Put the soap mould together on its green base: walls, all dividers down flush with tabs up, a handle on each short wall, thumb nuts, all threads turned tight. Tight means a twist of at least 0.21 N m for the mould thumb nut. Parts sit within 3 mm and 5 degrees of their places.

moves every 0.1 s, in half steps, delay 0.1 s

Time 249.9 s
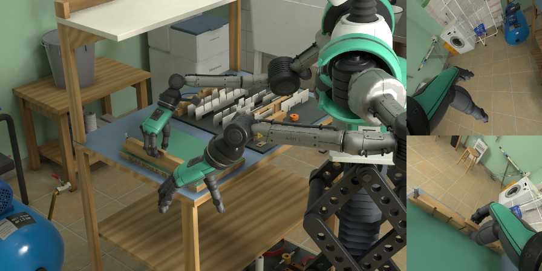C527 R456738684501600503432503427016t515531625i524562626m506562626r490543556l478541551e553686707 L485686535499600500598501478096t515512623i521394624m504394625r487393622l472396602e589633502

Rt500499500m500501500
Rt500498500i500501500m500501500
Rt500498500i500502500m500502500
R500500500t500496500i500504500m500504500
hold
Rr500499502l500499501
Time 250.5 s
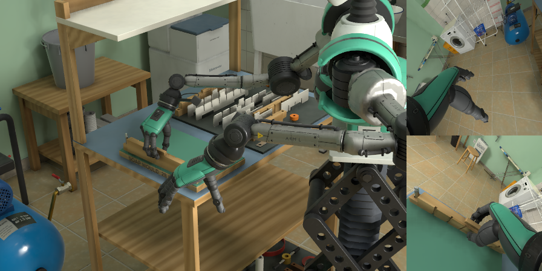C527 R457738684502600503432503427024t515527625i524566626m506566626r490543556l478541551e553686707 L485686535499600500598501478096t515512623i521394624m504394625r487393622l472396602e589633502

Rr500497504l500499503
Rr500498506l501497504
Rt500501500r500499504l501499505
hold
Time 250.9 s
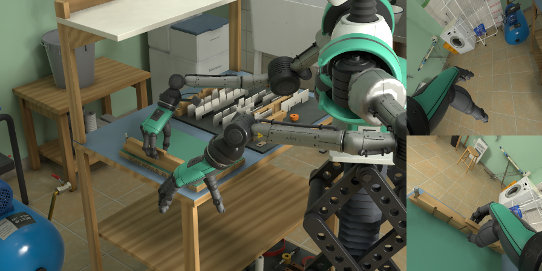C527 R456738684502600503432503427027t515526625i524567626m506568626r490540561l478539555e553686707 L485686535499600500598501478096t515512623i521394624m504394625r487393622l472396602e589633502

Rr500500502l500500502
Rr500500502l500500502
R500496500r500500502
R500478500r500500502l501500502
R503456503r500500502
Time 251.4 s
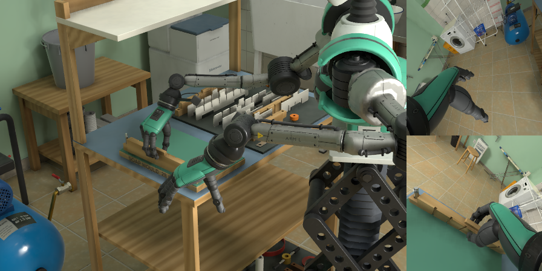C527 R456737684502600503432503427026t515527625i524567626m506568626r490540564l478539559e553686707 L485686535499600500598501478096t515512623i521394624m504394625r487393622l472396602e589633502

R506444514500504500500
R511444531500510500500
R516458555500520500500
R523476573500528500500
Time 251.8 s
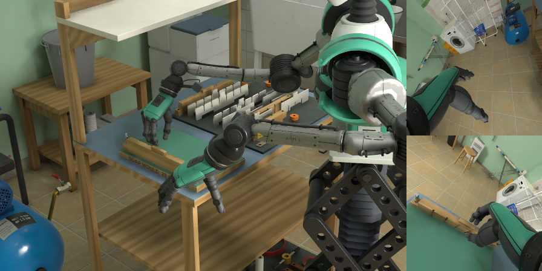C527 R458726688501600503428503431026t515527625i524567626m506568626r490540566l479539560e554685710 L485686535499600500598501478096t515512623i521394624m504394625r487393622l472396602e589633502

R529486593499534499500
R531486605500538500500
R533486612500540500500e550508535
R534486610500540500500
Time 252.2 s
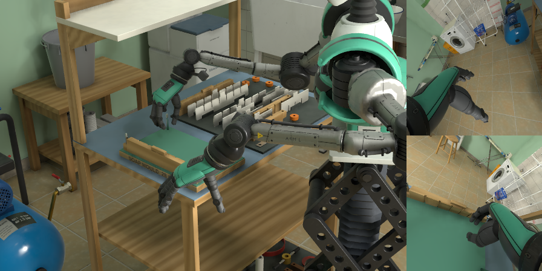C527 R464723708502600503413503451026t515527625i524567626m506568626r490540566l479539560e563687719 L485686535499600500598501478096t515512623i521394624m504394625r487393622l472396602e589633502

R533488612500540500500
R531488610500540500500
R531492610500540500500
R533494609500540500500
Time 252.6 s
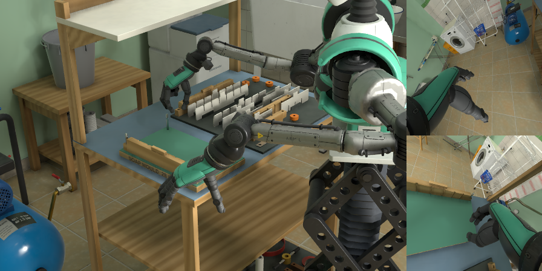C527 R470720731502600502402502478026t515527625i524567626m506568626r490540566l479539560e573687726 L485686535499600500598501478096t515512623i521394624m504394625r487393622l472396602e589633502

R534498610500540500500
R533500612501540501500
R533504612501540501500
R533506612500540500500
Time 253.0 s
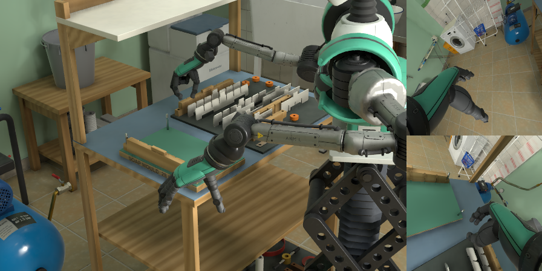C527 R477720754501600501400501507026t515527625i524567626m506568626r490540566l479539560e579686731 L485686535499600500598501478096t515512623i521394624m504394625r487393622l472396602e589633502

R533508612500540500500
R531510610503540500500
R533512609503540500500
R533514609500542500500
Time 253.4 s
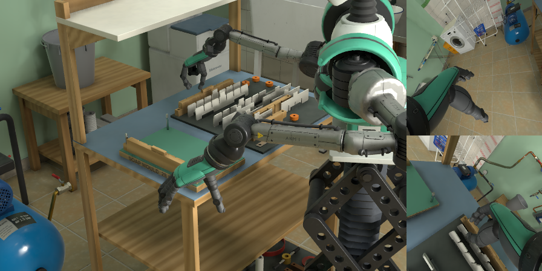C527 R484722777501600501406501535026t515527625i524567626m506568626r490540566l479539560e582684734 L485686535499600500598501478096t515512623i521394624m504394625r487393622l472396602e589633502

R531514610500542500500
R531514607503540500500
R527516592503532500500
R520518571503526500500
